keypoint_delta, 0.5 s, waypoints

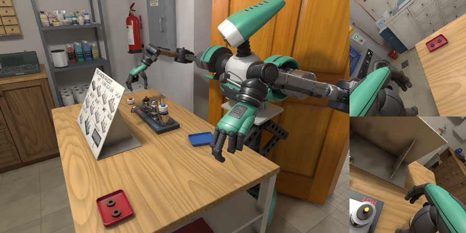R -218 388 1210, 0 100 -2, -95 0 -30, 64, tips 15 7 124, 24 86 125, 7 86 125, -10 41 65, -22 40 58. L 128 347 502, -1 100 0, 75 0 66, 40, tips 14 -19 124, 24 -74 125, 7 -74 125, -10 -40 66, -21 -39 59. Base. Camera 519, -1 43 90, 100 3 0

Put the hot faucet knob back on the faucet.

R429557594497501482499500520t500499500i500500500m500500500r500499501l501500501 L500500500500500499500500499t500500500i500500500m500500500r500500499l500500500 B500500500
